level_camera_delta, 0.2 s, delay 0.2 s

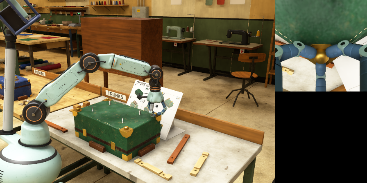R 94 605 1427, 1 100 1, 46 -1 89, 19, tips 0 -17 130, 15 8 130, -15 8 130. Base. Camera 774, 0 31 95, 100 1 0

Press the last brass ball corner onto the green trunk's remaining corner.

R502499500500500501484t500514493i481488486m519490486 B500500500
